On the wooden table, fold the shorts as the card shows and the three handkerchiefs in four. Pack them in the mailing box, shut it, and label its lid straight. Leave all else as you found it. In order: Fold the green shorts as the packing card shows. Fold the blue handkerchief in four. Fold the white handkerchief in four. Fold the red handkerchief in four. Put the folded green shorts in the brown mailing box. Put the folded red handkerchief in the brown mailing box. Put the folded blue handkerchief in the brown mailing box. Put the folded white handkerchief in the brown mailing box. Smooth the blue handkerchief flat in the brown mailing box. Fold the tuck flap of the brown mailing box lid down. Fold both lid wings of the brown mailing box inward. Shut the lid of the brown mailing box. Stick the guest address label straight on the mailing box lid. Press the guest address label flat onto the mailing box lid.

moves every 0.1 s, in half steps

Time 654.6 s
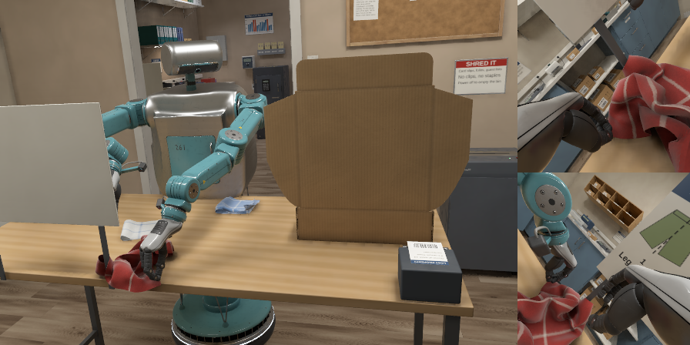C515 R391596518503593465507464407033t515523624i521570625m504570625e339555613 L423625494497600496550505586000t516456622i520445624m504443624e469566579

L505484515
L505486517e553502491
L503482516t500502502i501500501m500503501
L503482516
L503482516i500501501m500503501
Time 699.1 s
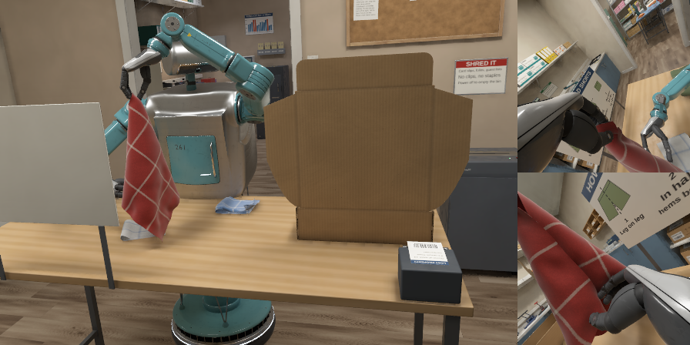C515 R402590565599509512512500401029t515525624i521569625m504569625e320591648 L406522562492600496589509545000t516457622i521443624m504443624e491518580

R495486497t500494500i500506500m500506500
R497488496t500498500i500501500m500501500
R504492497t500493500i500507500m500507500
R512496496t501498500i500501500m500502500
R514498498t501494500i500506500m500506500
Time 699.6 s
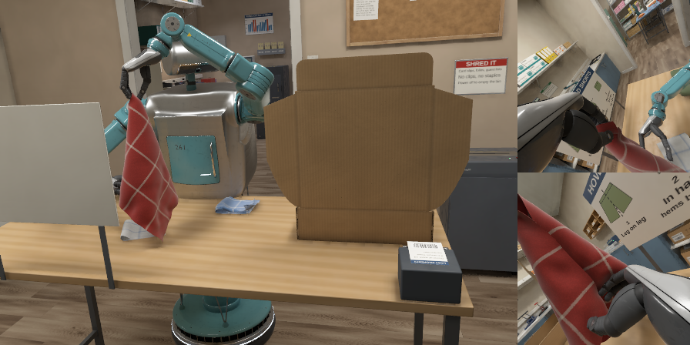C515 R402588564599509512512500401043t515518624i521576625m504576625e319589647 L406522562492600496589509545000t516457622i521443624m504443624e491518580

R516500497t500498500i500501500m500501500
R516500499t500493500i500507500m500507500
R516498499t500498500i500502500m500501500
R514498498t500494500i500507500m500506500
R514500498t500498500i500501500m500501500
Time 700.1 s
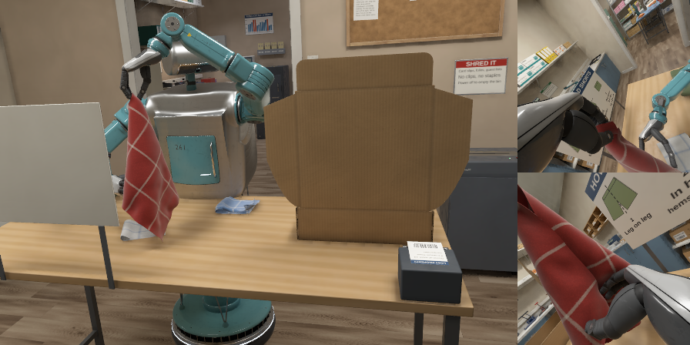C515 R406587564599509512512500401053t515513624i521581626m504581625e321589645 L406522562492600496589509545000t516457622i521443624m504443624e491518580

R516500497t500494500i500506500m500506500
R514498498
R510498498
hold
hold
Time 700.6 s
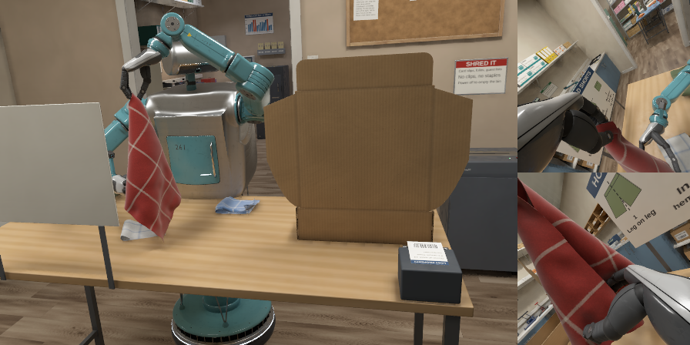C515 R409587563599509512512500401064t515507624i521587626m504586625e322589644 L406522562492600496589509545000t516457622i521443624m504443624e491518580

hold
hold
hold
hold
hold
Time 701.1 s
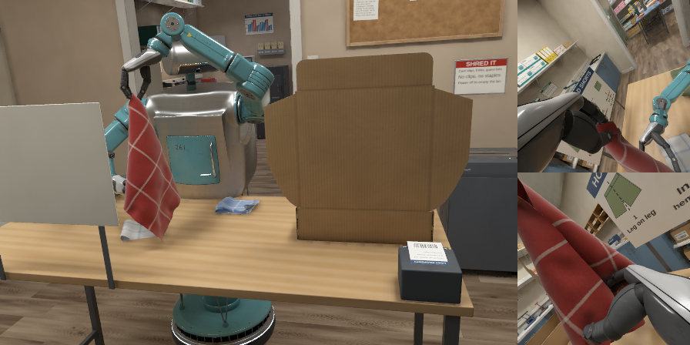C515 R409587564599509512512500401064t515507624i521587626m504586625e322589644 L406522562492600496589509545000t516457622i521443624m504443624e491518580

hold
hold
hold
hold
hold
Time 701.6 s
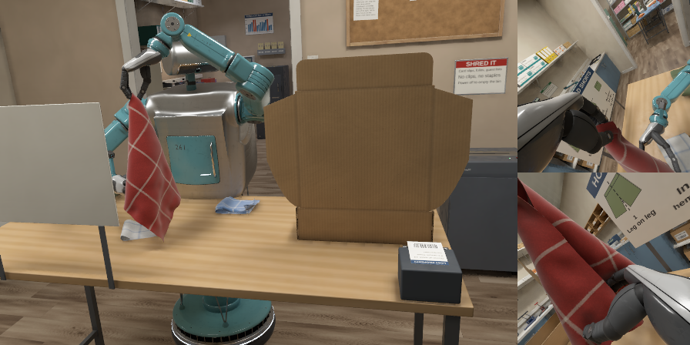C515 R409587564599509512512500401064t515507624i521587626m504586625e322589644 L406522562492600496589509545000t516457622i521443624m504443624e491518580

hold
hold
hold
hold
hold
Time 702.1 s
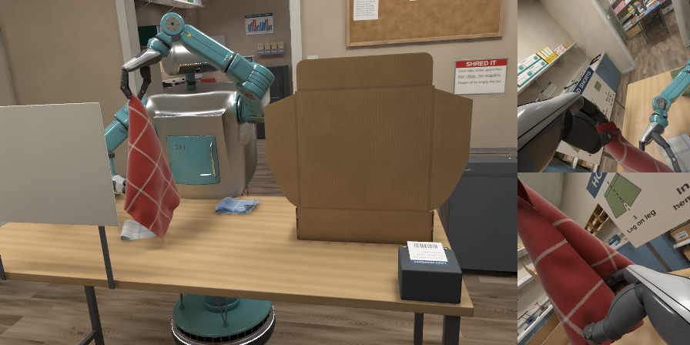C515 R409587564599509512512500401064t515507624i521587626m504586625e322589644 L406522562492600496589509545000t516457622i521443624m504443624e491518580

hold
hold
hold
hold
hold
hold
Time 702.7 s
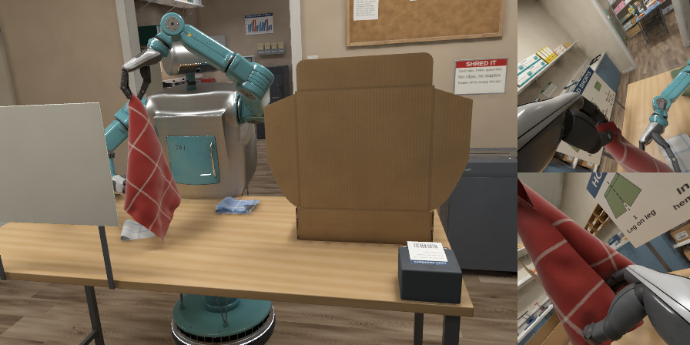C515 R409587564599509512512500401064t515507624i521587626m504586625e322589644 L406522562492600496589509545000t516457622i521443624m504443624e491518580

R498502500500494500500t500503500i500497500m500497500
R494504499500488500500t500504500i500498500m500499500
R493504497500486500500t501509500i500496500m500497500
R493502497500486500500t501512499i500493499m500496499
R493502497500486500500
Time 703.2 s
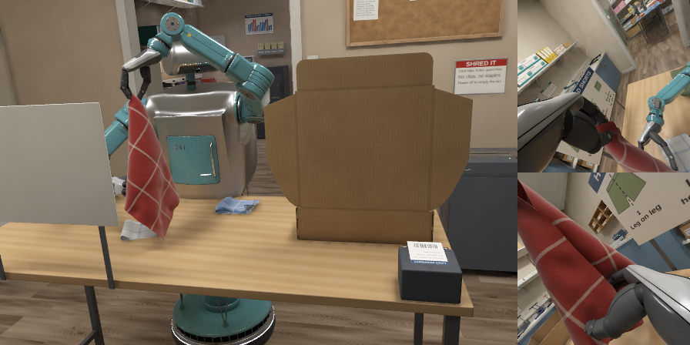C515 R408588563597509521521500402053t516515624i521582625m504583625e324590642 L406522562492600496589509545000t516457622i521443624m504443624e491518580

R493504497500486500500t500509499i500493500m500494500
R495506497500488500500t500507499i500494500m500494500
R498510498500488500500t500506499i500494500m500494500
R498510498500488500500t500506499i500494499m500495499
R498510498500490500500t500505500i500495500m500495500
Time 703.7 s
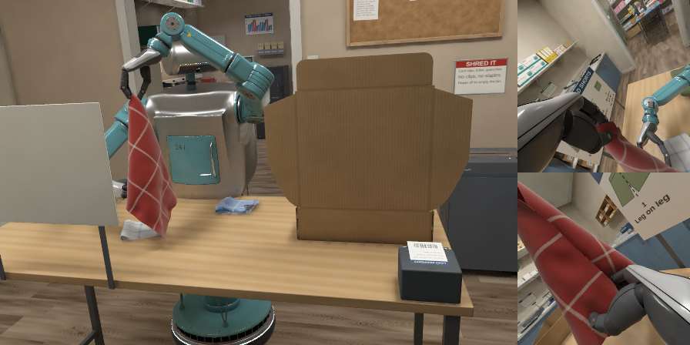C515 R407590563594509532533500405032t516526623i521572625m504575625e328591638 L406522562492600496589509545000t516457622i521443624m504443624e491518580

R498510498500490500500t500505500i500496500m500496500
R498510498500490500500t500504500i500497500m500496500
R498506498t500504499i500496499m500496499
R498502500500498500500t500504499i500496499m500496499
Ri500496500m500496500
